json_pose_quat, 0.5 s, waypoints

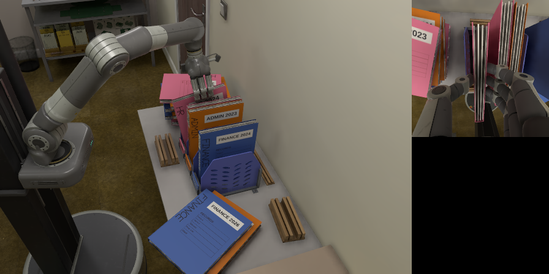R 613 303 337, 15 -4 -99, 22 -97 8, 20, tips 0 -24 177, 30 17 177, 0 19 178, -30 20 178. Base. Camera 578 -915 1181, 3 74 -67, 100 -4 1
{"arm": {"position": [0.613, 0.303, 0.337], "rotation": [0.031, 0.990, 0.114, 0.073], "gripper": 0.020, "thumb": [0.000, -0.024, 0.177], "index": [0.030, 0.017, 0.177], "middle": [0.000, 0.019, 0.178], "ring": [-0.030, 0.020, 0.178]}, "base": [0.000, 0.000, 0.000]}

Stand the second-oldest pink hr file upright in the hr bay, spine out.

{"arm": {"position": [0.612, 0.302, 0.334], "rotation": [0.028, 0.990, 0.114, 0.072], "gripper": 0.005, "thumb": [0.000, -0.005, 0.170], "index": [0.030, 0.004, 0.171], "middle": [0.000, 0.012, 0.176], "ring": [-0.030, 0.010, 0.176]}}
